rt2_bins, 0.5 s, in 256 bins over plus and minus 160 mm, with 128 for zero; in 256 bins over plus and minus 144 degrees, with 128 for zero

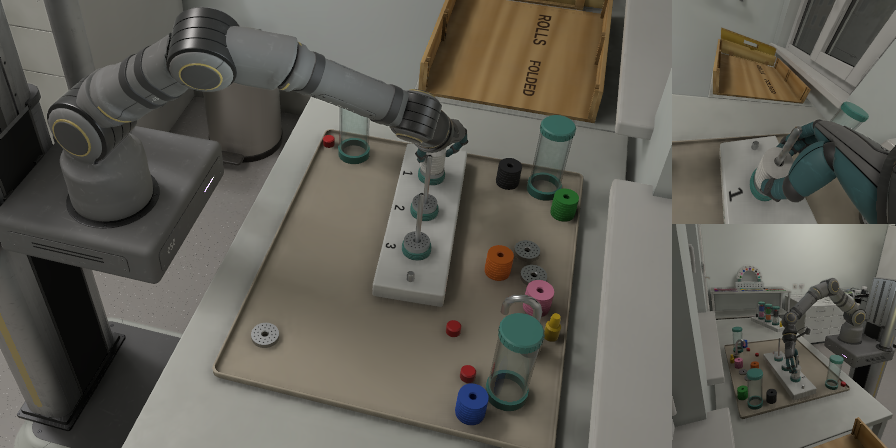R 547 228 91, -27 26 -93, 70 71 0, 37, tips 13 14 105, 21 63 106, 5 63 106. Base. Camera 687 -839 969, -20 68 -70, 96 28 0

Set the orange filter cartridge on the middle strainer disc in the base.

0 128 129 127 128 128 128 104 128 123 128 128 132 128 128 132 128 128 128 128
